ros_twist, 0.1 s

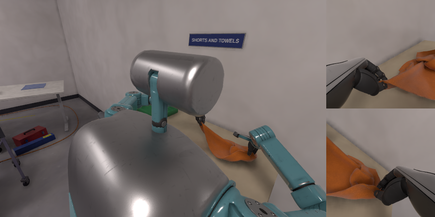R 607 -96 926, 8 11 -99, 100 5 8, 0, tips 18 42 122, 19 59 125, 3 56 124. L 614 213 954, 14 -28 -95, -99 -11 -11, 0, tips 16 -41 123, 25 -54 125, 5 -51 124. Base. Camera -110 -242 1438, 60 68 -42, 76 -65 2

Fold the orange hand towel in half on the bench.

right_twist: {linear: {x: -0.057, y: -0.002, z: 0.112}, angular: {x: 0.07, y: -0.05, z: 0.28}}
right_gripper: {position: 0.000}
right_thumb: {thumb_x: 0.000, thumb_y: 0.000, thumb_z: 0.000}
right_index: {index_x: 0.000, index_y: 0.000, index_z: 0.000}
right_middle: {middle_x: 0.000, middle_y: 0.000, middle_z: 0.000}
left_twist: {linear: {x: -0.079, y: 0.054, z: 0.098}, angular: {x: 0.04, y: -0.10, z: -0.07}}
left_gripper: {position: 0.000}
left_thumb: {thumb_x: 0.000, thumb_y: 0.000, thumb_z: 0.000}
left_index: {index_x: 0.000, index_y: 0.000, index_z: 0.000}
left_middle: {middle_x: 0.000, middle_y: 0.000, middle_z: 0.000}
cmd_vel: {linear: {x: 0.000, y: 0.000}, angular: {z: 0.00}}
